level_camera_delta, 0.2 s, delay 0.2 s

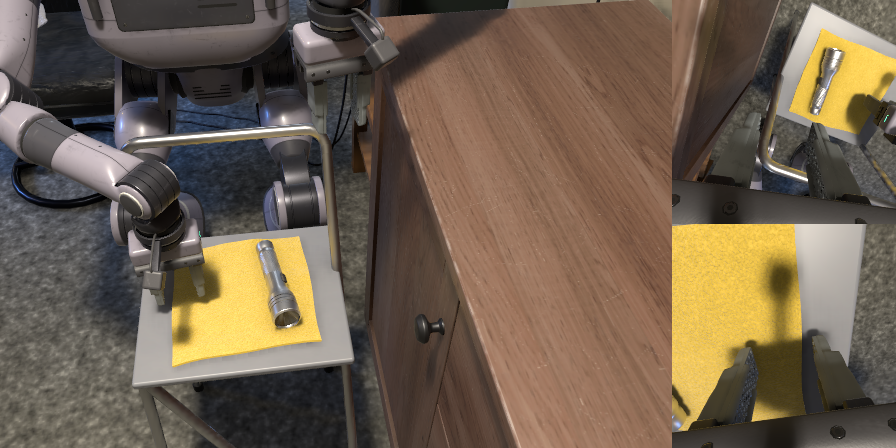R -242 745 594, 0 100 2, -96 1 -27, 50. L 2 463 645, 0 100 0, -94 0 -34, 42. Camera 1277, 0 71 70, 100 0 0

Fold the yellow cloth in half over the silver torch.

R504512502499509500500 L500500500
